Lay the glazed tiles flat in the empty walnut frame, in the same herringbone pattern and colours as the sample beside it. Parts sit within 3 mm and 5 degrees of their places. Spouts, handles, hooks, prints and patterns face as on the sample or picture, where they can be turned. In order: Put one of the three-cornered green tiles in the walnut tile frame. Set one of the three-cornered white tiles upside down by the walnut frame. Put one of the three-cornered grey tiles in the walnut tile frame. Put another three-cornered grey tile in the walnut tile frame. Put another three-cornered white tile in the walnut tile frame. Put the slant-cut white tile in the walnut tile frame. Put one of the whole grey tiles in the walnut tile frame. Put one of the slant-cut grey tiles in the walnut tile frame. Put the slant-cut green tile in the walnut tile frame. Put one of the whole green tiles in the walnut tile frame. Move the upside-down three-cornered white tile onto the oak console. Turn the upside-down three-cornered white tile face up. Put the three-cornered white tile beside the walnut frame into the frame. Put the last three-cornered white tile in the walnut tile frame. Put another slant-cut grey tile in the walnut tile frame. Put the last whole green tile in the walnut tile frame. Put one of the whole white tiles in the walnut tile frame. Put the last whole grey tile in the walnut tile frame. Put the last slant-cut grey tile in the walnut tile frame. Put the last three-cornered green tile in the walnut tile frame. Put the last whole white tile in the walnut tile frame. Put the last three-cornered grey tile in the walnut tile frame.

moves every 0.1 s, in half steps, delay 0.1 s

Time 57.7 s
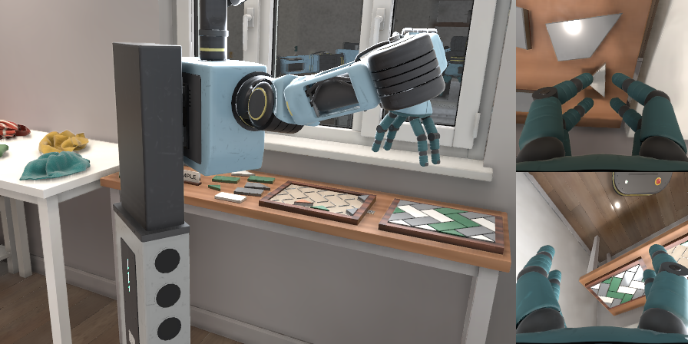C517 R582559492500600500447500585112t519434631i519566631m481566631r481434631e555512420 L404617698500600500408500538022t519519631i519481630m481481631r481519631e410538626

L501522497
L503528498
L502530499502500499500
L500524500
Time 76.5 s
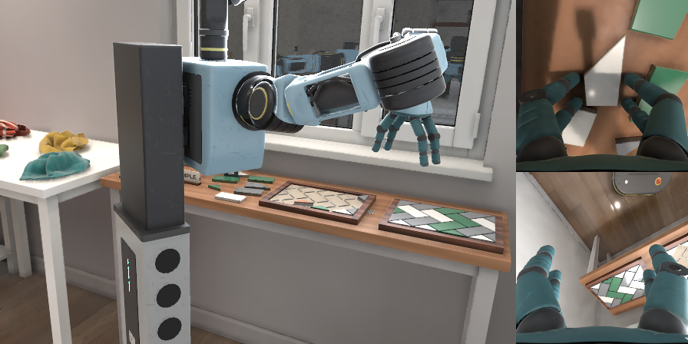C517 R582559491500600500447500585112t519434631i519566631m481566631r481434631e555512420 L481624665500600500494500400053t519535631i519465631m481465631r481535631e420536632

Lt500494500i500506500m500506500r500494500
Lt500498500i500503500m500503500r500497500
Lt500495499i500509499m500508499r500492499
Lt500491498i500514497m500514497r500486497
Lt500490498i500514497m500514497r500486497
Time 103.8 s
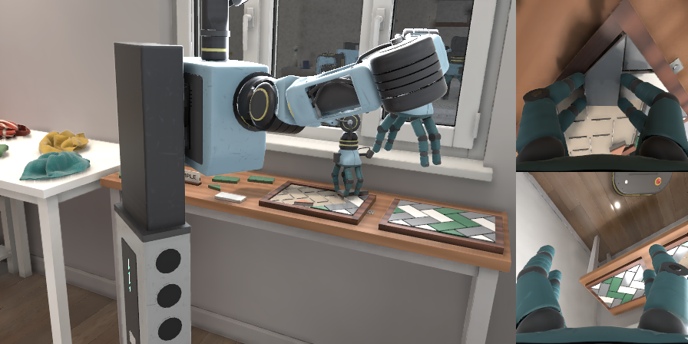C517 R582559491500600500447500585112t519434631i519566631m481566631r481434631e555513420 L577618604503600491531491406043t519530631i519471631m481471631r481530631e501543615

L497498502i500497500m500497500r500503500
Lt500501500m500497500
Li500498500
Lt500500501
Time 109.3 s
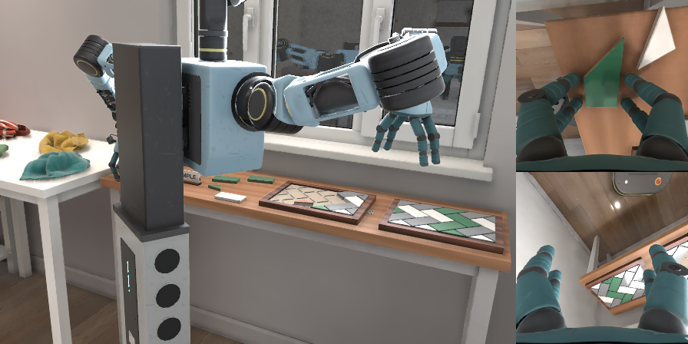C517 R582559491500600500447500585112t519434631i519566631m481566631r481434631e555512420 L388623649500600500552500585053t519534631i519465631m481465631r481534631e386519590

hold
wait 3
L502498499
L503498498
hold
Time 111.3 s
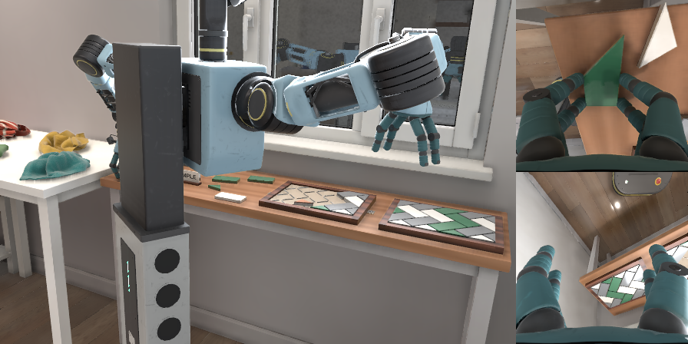C517 R582558491500600500447500585112t519434631i519566631m481566631r481434631e555512420 L389623648500600500552500585039t519527631i519472631m481472631r481528631e386518590

Lm500513497
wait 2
L500492500
L502484499500502500500
L512470497500508500500
L529458493500516500500
L563440489497530499500e504468481
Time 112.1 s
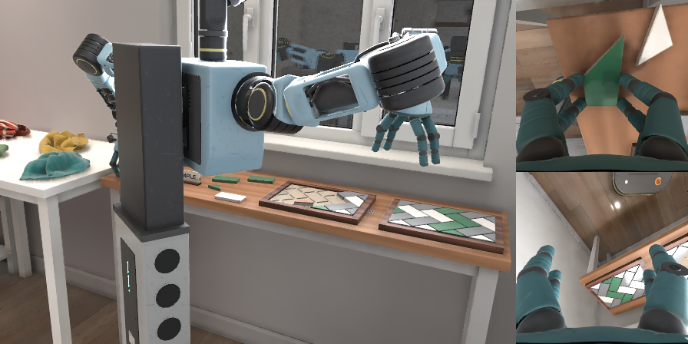C517 R582558491500600500447500585112t519434631i519566631m481566631r481434631e555512420 L390620648500600500554500584039t519527631i519472631m481472631r481528631e386516589

L593432483497542499500e505462479
L622436481497552499500e509466492
L640452475499554498500e512474507
L652472475498556497500e513486527
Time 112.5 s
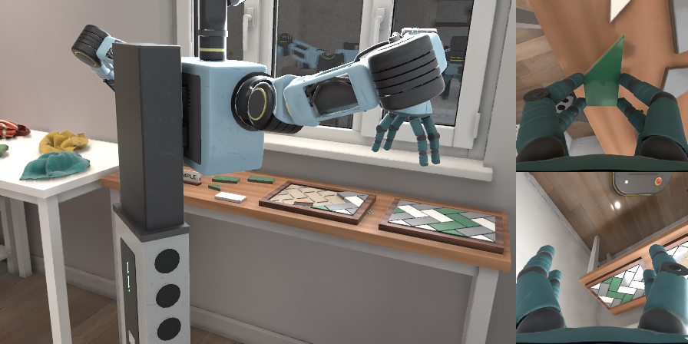C517 R582558491500600500447500585112t519434631i519566631m481566631r481434631e555512420 L406610646500600499573501568039t519527631i519472631m481472631r481528631e387510587

L655488473498556497500e514502546
L657496472498556497500
L656500470498554497500
L656500470498554497500
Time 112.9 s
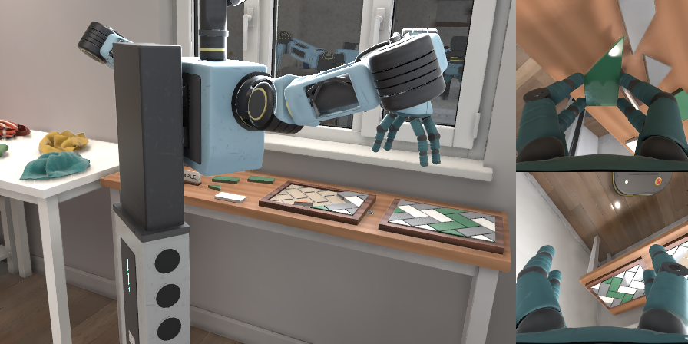C517 R582558491500600500447500585112t519434631i519566631m481566631r481434631e555512420 L436607640500600498593501537039t519527631i519472631m481472631r481528631e390510596

L655500468498554497500
L656500467498556497500e544554598
L656500467499556496500
L655498468499554496500
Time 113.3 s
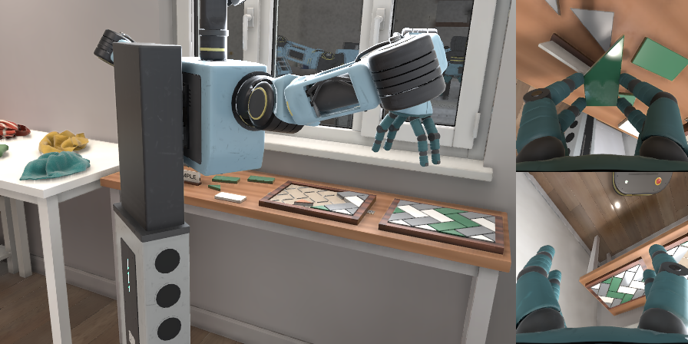C517 R582559491500600500447500585112t519434631i519566631m481566631r481434631e555512420 L459607636500600497600501509039t519527631i519472631m481472631r481528631e398518613

L653498467499554496500
L652498465499554496500
L652500465498554494500
L651498463498554494500
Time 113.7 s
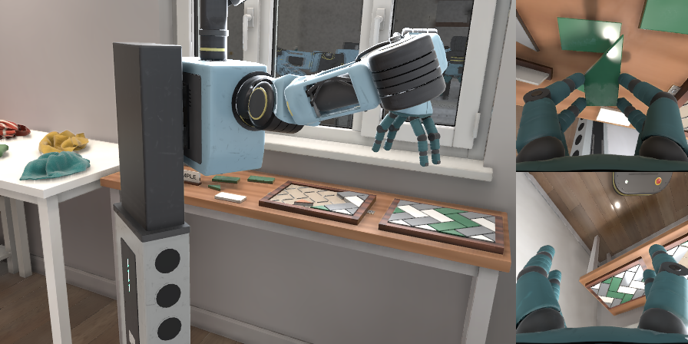C517 R582559491500600500447500585112t519434631i519566631m481566631r481434631e555512420 L486607630500600496597499476039t519527631i519472631m481472631r481528631e415532630

L653498462499554496500
L653498462499554496500
L653498462499554496500e650560522
L650498462498554494500
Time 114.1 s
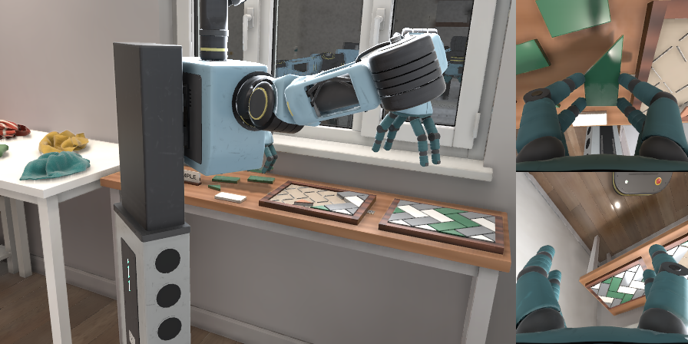C517 R582559491500600500447500585112t519434631i519566631m481566631r481434631e555512420 L513607624500600495584497447039t519527631i519472631m481472631r481528631e440546637

L650500462500554493500
L650504462501554494500
L647510461501554494500
L637518463501554494500
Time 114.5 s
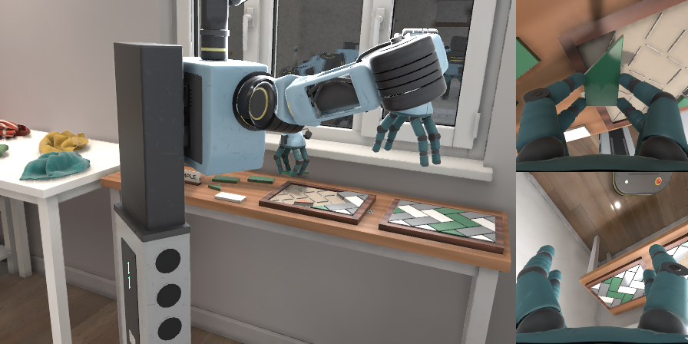C517 R582559491500600500447500585112t519434631i519566631m481566631r481434631e555512420 L539608617501600493563495422039t519527631i519472631m481472631r481528631e467552634

L620524467500552493500
L591524477500544493500
L560518486501532494500
L528512495501520494500
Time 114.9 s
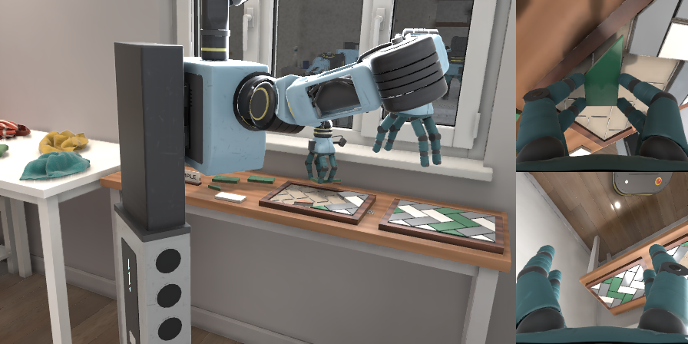C517 R582559491500600500447500585112t519434631i519566631m481566631r481434631e555513420 L559612611501600492537493408039t519527631i519472631m481472631r481528631e484553626

hold
L499502503501502497500
hold
hold
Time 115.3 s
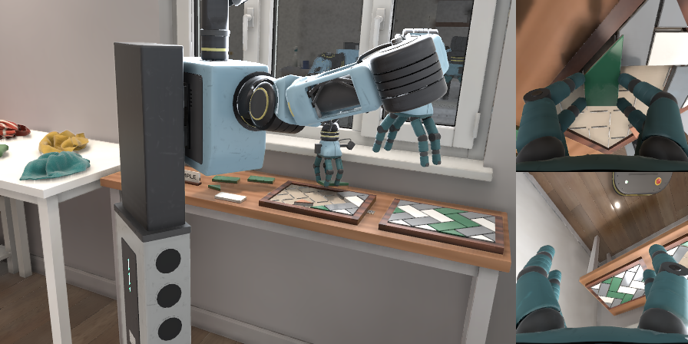C517 R582559491500600500447500585112t519434631i519566631m481566631r481434631e555513420 L562613611502600493532493405039t519527631i519472631m481472631r481528631e485554626

L498508501
L498516501500502500500
L498522501
L498522501
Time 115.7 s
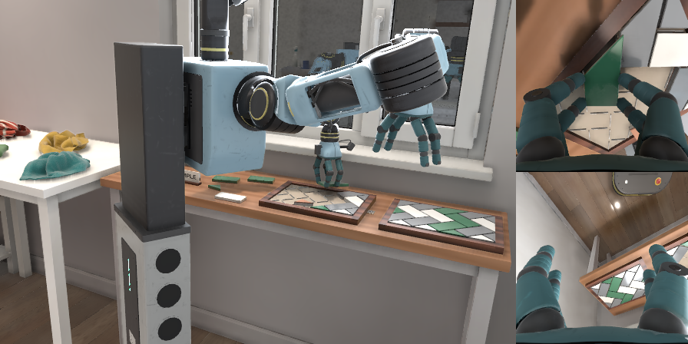C517 R582559491500600500447500585112t519434631i519566631m481566631r481434631e555513420 L562615611502600493531493405039t519527631i519472631m481472631r481528631e485554625

L498520501
L497514499
hold
hold
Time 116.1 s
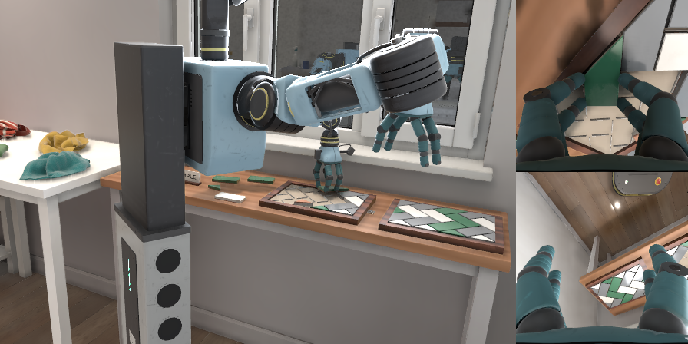C517 R582559491500600500447500585112t519434631i519566631m481566631r481434631e555513420 L562618611502600493531493405039t519527631i519472631m481472631r481528631e485555625

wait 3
L497498502
hold
hold
L496498501
hold
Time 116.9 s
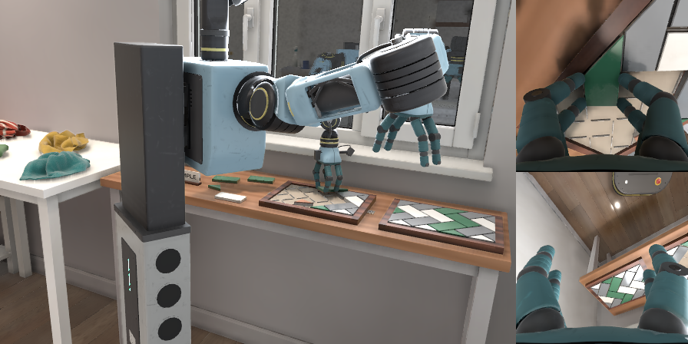C517 R582559491500600500447500585112t519434631i519566631m481566631r481434631e555513420 L562618611502600493531493405039t519527631i519472631m481472631r481528631e485555625

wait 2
Lt500496500i500507499m500507499r500493499
Lt500499500i500499500m500499500r500499500
Lt500502500i500498500m500498500r500502500
Lt500504500i500496500m500496500r500504500
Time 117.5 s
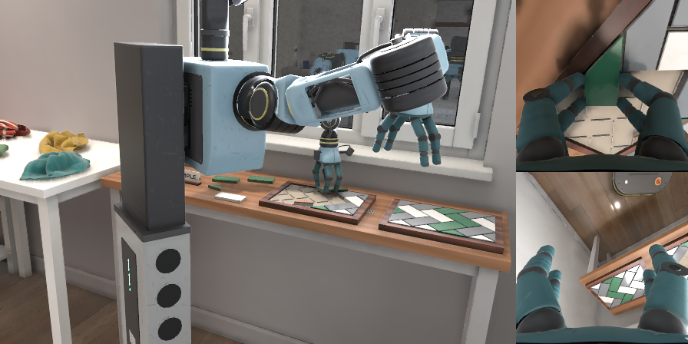C517 R582559491500600500447500585112t519434631i519566631m481566631r481434631e555513420 L562618611502600493531493405042t519528631i519470631m481470631r481529631e485555625

Lm500497500r500504500
Lt500503500
Lt500502500r500502500
hold
Lt500501500r500501500
Lt500501500
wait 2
L497494499
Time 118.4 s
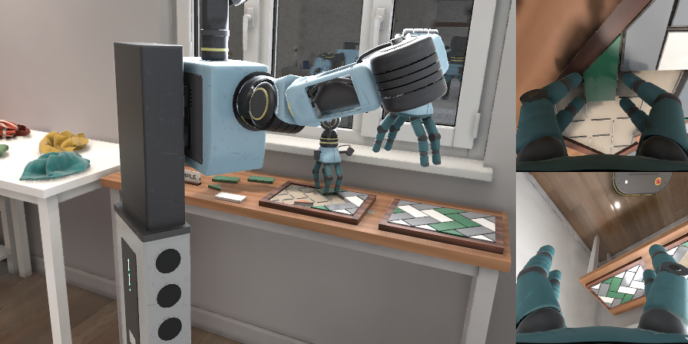C517 R582559491500600500447500585112t519434631i519566631m481566631r481434631e555513420 L562618611502600493531493405049t519533631i519467631m481467631r481533631e485555625

L496484501
L488470508502504499500
L475462517502510499500
L450470534502518499500
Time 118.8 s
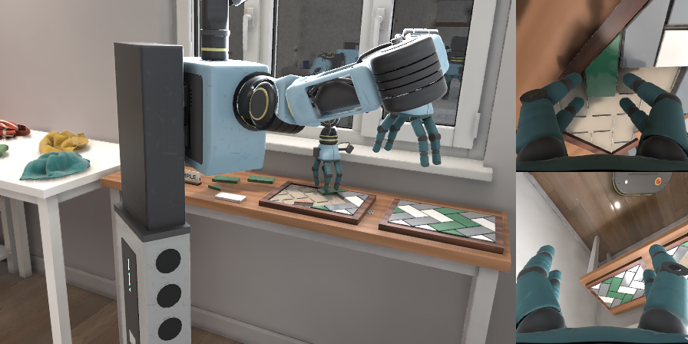C517 R582559491500600500447500585112t519434631i519566631m481566631r481434631e555513420 L560614612502600494529493405049t519533631i519467631m481467631r481533631e483554627

L424482551503526501500
L400494570503530501500
L385498580504532499500
L377500585504532499500
